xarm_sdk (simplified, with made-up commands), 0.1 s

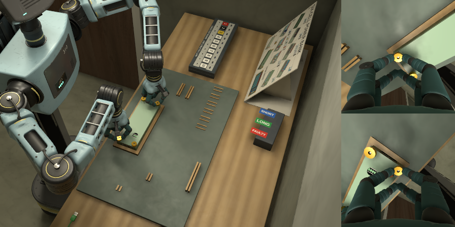R 336 -94 61, 0 0 -100, -89 -46 0, 13, tips 19 -14 130, 19 15 131, -19 5 128, -19 -6 128. L 424 99 60, 0 1 -100, -70 -71 0, 12, tips 19 14 130, 19 -14 131, -19 -5 128, -19 5 128. Base. Camera 716 -782 1199, -15 58 -80, 97 25 0
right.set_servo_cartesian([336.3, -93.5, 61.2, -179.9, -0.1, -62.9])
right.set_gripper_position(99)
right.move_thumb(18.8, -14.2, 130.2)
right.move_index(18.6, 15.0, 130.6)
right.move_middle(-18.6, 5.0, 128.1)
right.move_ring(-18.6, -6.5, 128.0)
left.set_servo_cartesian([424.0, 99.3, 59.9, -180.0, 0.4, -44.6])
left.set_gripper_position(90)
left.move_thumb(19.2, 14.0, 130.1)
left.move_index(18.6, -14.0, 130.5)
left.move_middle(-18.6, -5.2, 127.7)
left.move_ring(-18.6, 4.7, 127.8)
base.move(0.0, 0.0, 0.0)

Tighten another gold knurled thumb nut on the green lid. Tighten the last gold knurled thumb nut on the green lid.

right.set_servo_cartesian([341.6, -92.0, 61.8, -180.0, 0.0, -78.3])
right.set_gripper_position(0)
right.move_thumb(18.7, 8.4, 118.4)
right.move_index(18.6, -19.7, 109.7)
right.move_middle(-18.6, -20.5, 110.3)
right.move_ring(-18.6, 19.3, 110.7)
left.set_servo_cartesian([427.5, 102.0, 60.4, -179.8, 0.4, -56.5])
left.set_gripper_position(0)
left.move_thumb(19.0, -8.5, 118.1)
left.move_index(18.6, 19.0, 109.7)
left.move_middle(-18.6, 20.7, 110.9)
left.move_ring(-18.6, -19.8, 110.0)
